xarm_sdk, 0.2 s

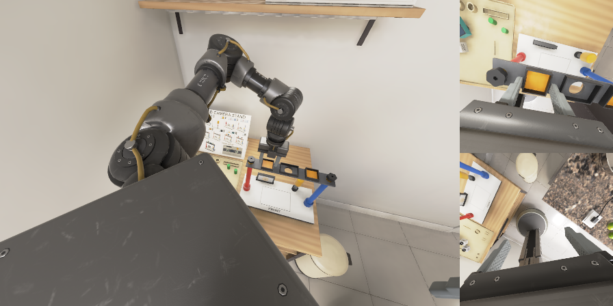R 351 -161 536, 0 0 -100, 0 -100 0, 110. L 461 330 298, 0 0 -100, 66 -75 0, 56. Base. Head 58 49. Camera 92 66 834, 35 56 -75, 85 -53 0
right.set_servo_cartesian([351.4, -160.8, 535.7, -179.9, 0.0, 0.0])
right.set_gripper_position(850)
left.set_servo_cartesian([460.7, 330.3, 298.1, -179.8, 0.0, 41.2])
left.set_gripper_position(431)
base.move(0.0, 0.0, 0.0)
head.move(57.8, 48.6)

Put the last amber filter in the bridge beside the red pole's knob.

right.set_servo_cartesian([351.6, -160.2, 535.9, -179.9, 0.0, 0.0])
left.set_servo_cartesian([461.1, 332.7, 329.8, -179.8, 0.0, 41.7])
left.set_gripper_position(524)
base.move(-0.1, 0.1, 0.0)
head.move(57.7, 48.6)
